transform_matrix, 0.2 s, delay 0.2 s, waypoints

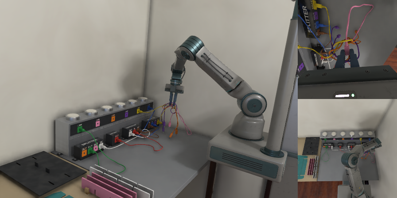R 543 -131 212, -2 14 -99, -98 -22 -1, 12. Camera -154 1229 573, 53 -82 -22, -83 -55 8
matrix: 0.217 -0.976 -0.019 0.543 -0.966 -0.217 0.141 -0.131 -0.142 -0.012 -0.990 0.212; gripper: 0.012

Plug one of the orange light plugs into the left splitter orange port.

matrix: 0.201 -0.979 -0.016 0.545 -0.970 -0.201 0.133 -0.131 -0.134 -0.011 -0.991 0.218; gripper: 0.007
